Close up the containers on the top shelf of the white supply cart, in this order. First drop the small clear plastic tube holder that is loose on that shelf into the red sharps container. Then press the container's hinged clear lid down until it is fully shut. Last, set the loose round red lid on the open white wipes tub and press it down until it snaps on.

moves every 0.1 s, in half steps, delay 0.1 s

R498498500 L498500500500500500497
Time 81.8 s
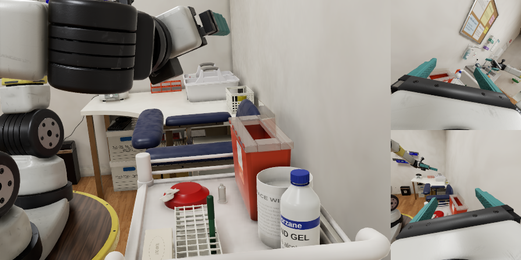C516 R496509405527507596592467477110e390496339 L475504547574507433436477427110e396467517

L500510496502500500500
L505528486506500502491
R496500502 L512552475509500507500
L519576465513500507493
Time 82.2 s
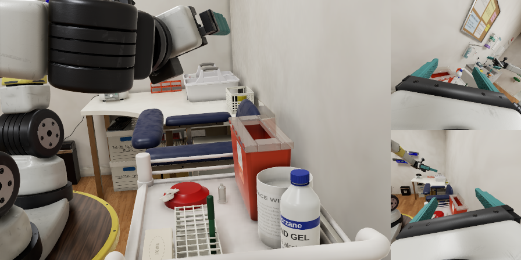C516 R496509405527507596592467477110e390496339 L476509545574510433436478426101e396467516

L524592458515500509500
R498498500 L526596456517500511493
L524596456517500511500
L524598458517500509493
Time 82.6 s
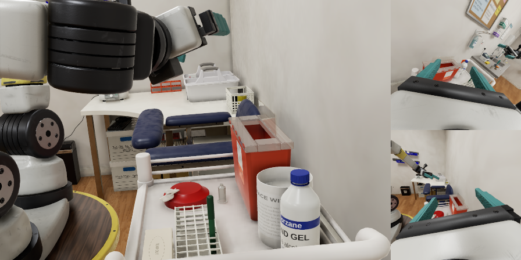C516 R496509405527507596592467477110e390496339 L483531535572524435438483424087e397467515

L524598456519500512500
L524596458519498512493
L524596458519498512500
L526596458517500511493
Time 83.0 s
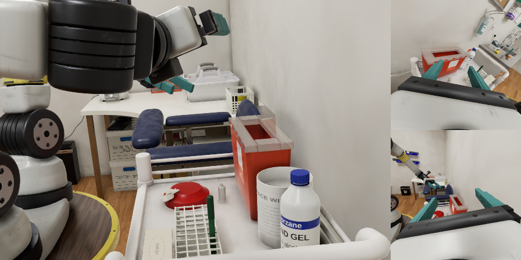C516 R496509405527507596592467477110e390496339 L488550526571536439439488422073e399467516

L526596458517500511500
L524596458517498509494
L522596458519498510500
L524596458519500512493
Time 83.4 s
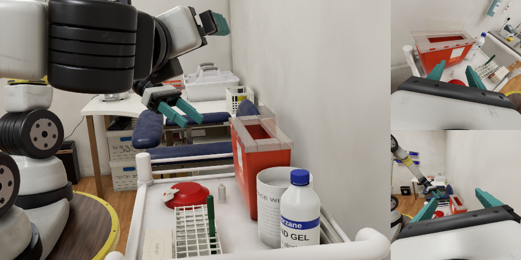C516 R496509405527507596592467477110e390496339 L494572517567549445440493420060e405469520

L524594458517500511500
L523592460517500509500e549526536
L519576467515498507500
L510552477509498507500
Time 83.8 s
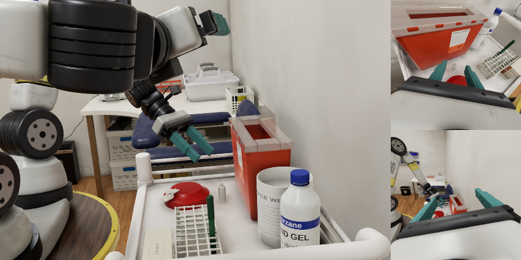C516 R496509405527507596592467477110e389496340 L500594507563562452440499420053e417475529

L505528486506500504500
L502512494504500502497
L500504498
hold
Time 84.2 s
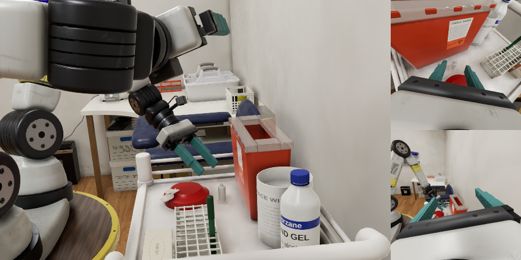C516 R496509405527507596592467477110e389496339 L501598505561565454440500420053e420476530

hold
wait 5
L496498502
hold
hold
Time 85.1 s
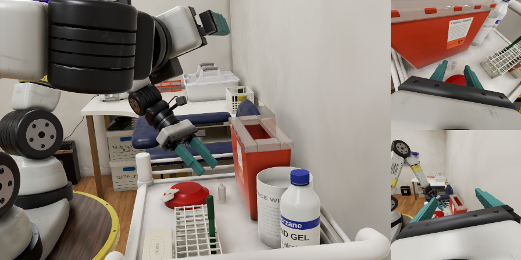C516 R496509405527507596592467477110e389496339 L501598505561565454440500420050e420476530

L500502502500500498497
L508516495
L517534487500500500500
L528548482
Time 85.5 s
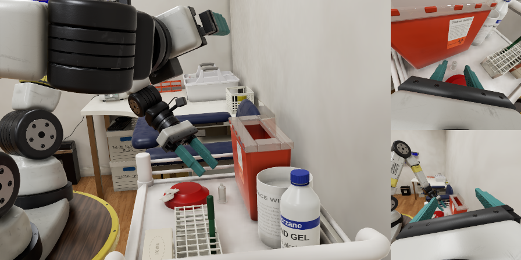C516 R495509405527507596592467477110e389496339 L502600505562564454440500420050e421477532

L532554479500500500497
L528548480
L519532484500500500497
L511514491
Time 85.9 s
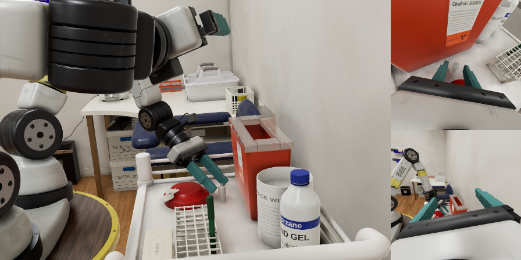C516 R496509405527507596592467477110e389496340 L509611500561564454440500420044e434486538

L502504498500500500497
hold
L498498502500498500497
hold
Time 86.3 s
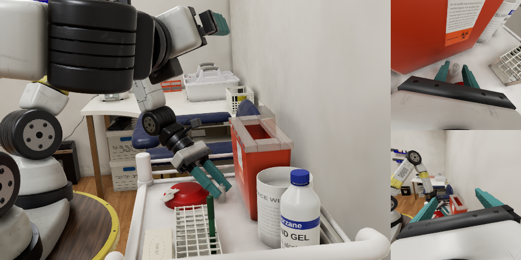C516 R495509405527507596592467477110e389496339 L510613499561564454440500420038e436488538

L498498500500500498497
hold
L498500500500500500497
hold
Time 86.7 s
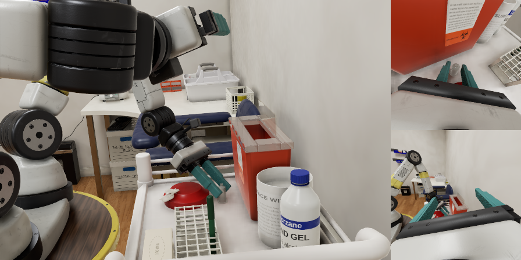C516 R496509405527507596592467477110e389496339 L510613499562564454440500420032e436488538

L498498502500500500497
hold
L498498500500500500497
hold
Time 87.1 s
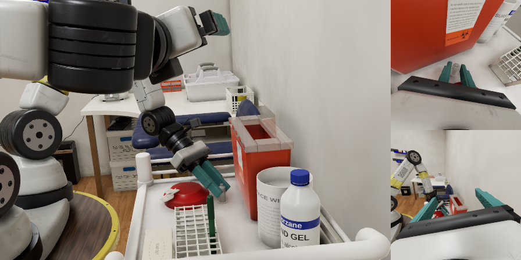C516 R496509405527507596592467477110e389496339 L510613499562564455441500420026e436487538

L498500500500500500497
hold
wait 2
L498480500502498504500
L496456500505494508500
